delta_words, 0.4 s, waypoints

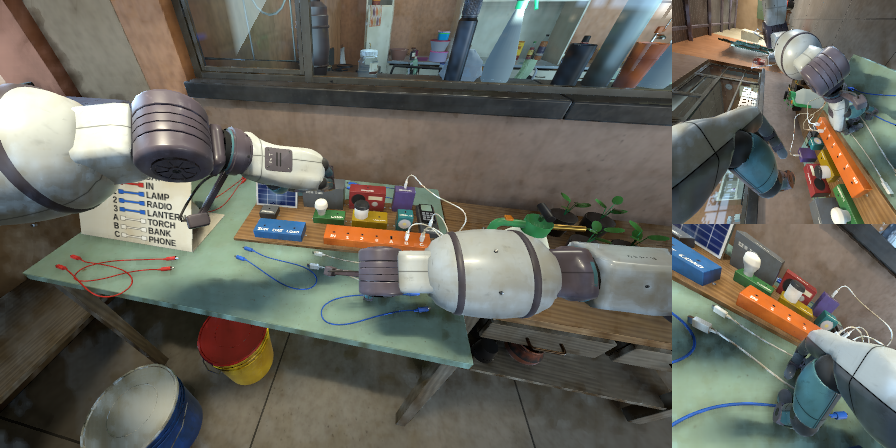R 96 578 399, 1 100 2, 29 -2 96, 9, tips 24 37 133, 26 79 135, 9 54 93. L -48 271 426, 16 68 71, -99 13 9, 11, tips 22 -36 153, 24 -81 155, 9 -54 92. Base. Camera 577, 0 66 75, 100 0 0

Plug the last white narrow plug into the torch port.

R down 7 tipaway 0 close 8t500505500i500494500m500500500 L right 0 open 1t500500500i500500500m500500500 B500500500
